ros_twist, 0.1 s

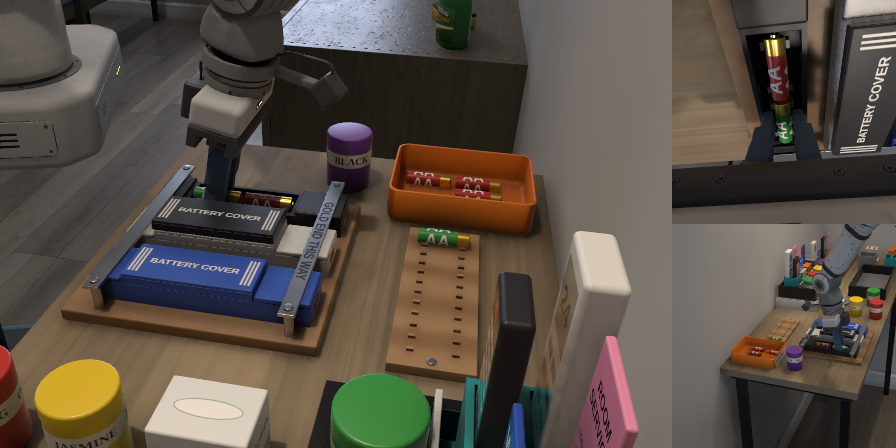R 327 -322 36, -20 7 -98, -33 -94 0, 17. Camera 350 -929 376, 14 83 -53, 99 -15 2

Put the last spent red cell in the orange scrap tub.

twist: {linear: {x: 0.000, y: -0.001, z: 0.030}, angular: {x: 0.04, y: 0.02, z: 0.01}}
gripper: {position: 0.028}
